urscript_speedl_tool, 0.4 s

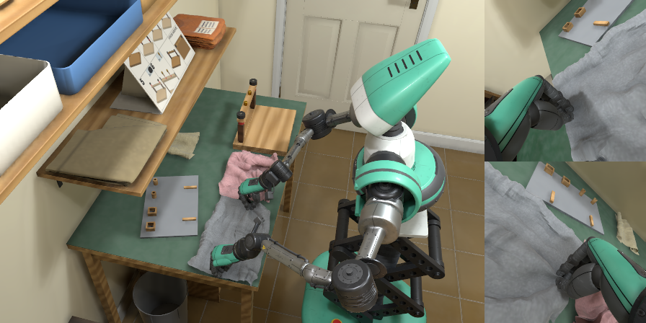R 26 1271 1146, -3 100 0, -97 -3 24, 0, tips 15 32 124, 21 45 124, 4 44 124, -13 47 121, -27 49 109. L -53 1258 869, -4 100 1, 97 4 -26, 0, tips 15 -40 125, 21 -52 126, 4 -50 126, -13 -51 122, -28 -53 109. Base. Camera 1286, 0 67 74, 100 0 0

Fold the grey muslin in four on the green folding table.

speedl(in_tool([0.000, 0.000, 0.000, 0.00, 0.00, 0.00]), a=5) # right
rq_move(255) # right
set_thumb([0.000, 0.000, 0.000]) # right
set_index([0.000, 0.000, 0.000]) # right
set_middle([0.000, 0.000, 0.000]) # right
set_ring([0.000, 0.000, 0.000]) # right
set_little([0.000, 0.000, 0.000]) # right
speedl(in_tool([0.003, -0.018, 0.002, -0.03, -0.02, 0.00]), a=5) # left
rq_move(3) # left
set_thumb([0.000, 0.130, -0.003]) # left
set_index([0.001, -0.129, 0.000]) # left
set_middle([0.000, -0.125, 0.002]) # left
set_ring([0.001, -0.122, 0.005]) # left
set_little([-0.004, -0.117, -0.011]) # left
set_base([0.000, 0.000, 0.000])
